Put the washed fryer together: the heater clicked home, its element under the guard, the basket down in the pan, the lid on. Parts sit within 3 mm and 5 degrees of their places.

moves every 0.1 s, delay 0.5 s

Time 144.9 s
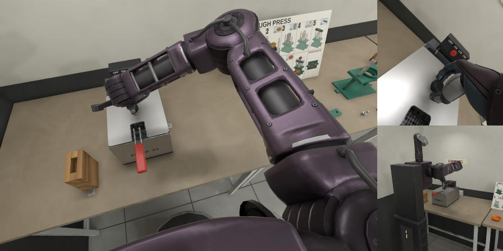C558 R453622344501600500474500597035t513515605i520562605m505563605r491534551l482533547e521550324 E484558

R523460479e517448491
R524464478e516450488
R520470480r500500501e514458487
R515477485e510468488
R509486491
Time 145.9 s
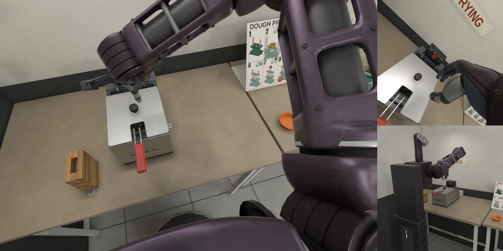C558 R466591333501600500474500596034t513516604i520562605m505563605r492533556l482533550e532519319 E484558

hold
hold
hold
hold
hold
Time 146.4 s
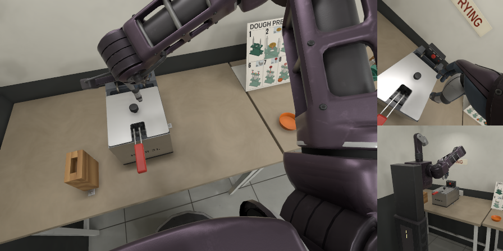C558 R466590333501600500474500597034t513516604i520562605m505563605r492533556l482533550e533517318 E484558

hold
hold
hold
hold
hold
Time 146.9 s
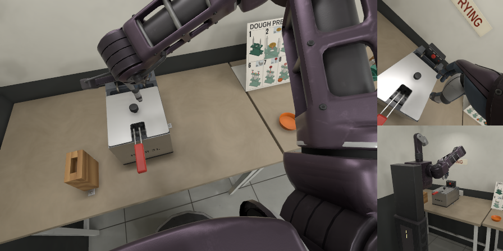C558 R466590333501600500474500597034t513516604i520562605m505563605r492533556l482533550e533517318 E484558

done
